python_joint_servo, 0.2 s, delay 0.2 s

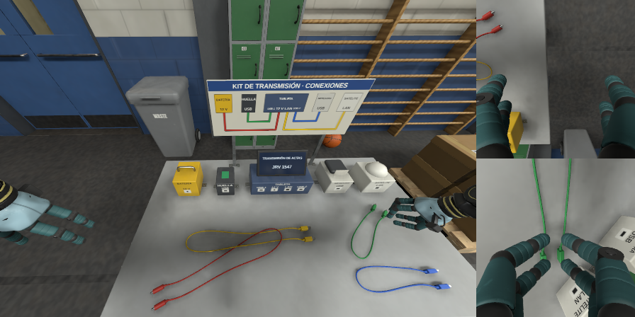R joints 93 93 -117 74 121 -58 -75, 394 -577 89, 27 27 -92, 67 64 38, 12, tips 19 -14 131, 19 14 131, -19 14 131, -19 -14 131. L joints 91 113 -81 131 96 -98 -71, 286 428 255, 0 0 -100, 0 100 0, 112, tips 19 66 131, 19 -66 131, -19 -66 131, -19 66 131. Torso joints 738. Base. Camera 134 -2 642, 71 -1 -70, -1 -100 0
right.servo_j([1.615, 1.623, -2.051, 1.289, 2.115, -1.021, -1.318])
right.gripper.move(0.012)
right.move_thumb(0.019, -0.014, 0.131)
right.move_index(0.019, 0.014, 0.131)
right.move_middle(-0.019, 0.014, 0.131)
right.move_ring(-0.019, -0.014, 0.131)
left.servo_j([1.589, 1.965, -1.407, 2.294, 1.681, -1.707, -1.238])
left.gripper.move(0.112)
left.move_thumb(0.019, 0.066, 0.131)
left.move_index(0.019, -0.066, 0.131)
left.move_middle(-0.019, -0.066, 0.131)
left.move_ring(-0.019, 0.066, 0.131)
torso.move(0.738)
base.move(0.000, 0.000, 0.000)

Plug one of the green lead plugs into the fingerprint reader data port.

right.servo_j([1.549, 1.467, -2.090, 1.137, 2.253, -0.963, -1.381])
left.servo_j([1.589, 1.967, -1.407, 2.295, 1.681, -1.708, -1.239])
